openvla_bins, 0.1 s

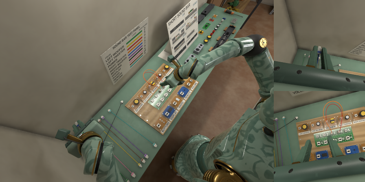R 155 -55 684, -33 16 93, 63 -70 35, 44. L -225 132 474, -62 -18 76, 63 -70 35, 11. Base. Camera 869, -6 -49 -87

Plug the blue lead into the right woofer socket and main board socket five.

128 128 128 128 128 128 102 132 116 116 128 128 128 0 128 128 128
